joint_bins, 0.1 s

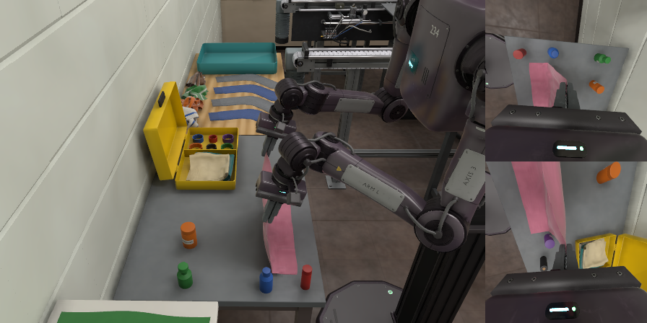R joints -1 7 -18 112 6 -93 -76, 472 -144 225, 28 -1 -96, 96 -1 28, 2. L joints 9 12 -35 106 64 -96 62, 477 140 224, 28 0 -96, 96 -1 28, 2. Torso joints 928. Base. Camera 520 843 905, 2 -81 -59, -100 -1 -2

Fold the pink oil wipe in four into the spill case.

132 126 129 121 127 128 127 1 131 123 132 120 126 128 125 2 128 128 128 128
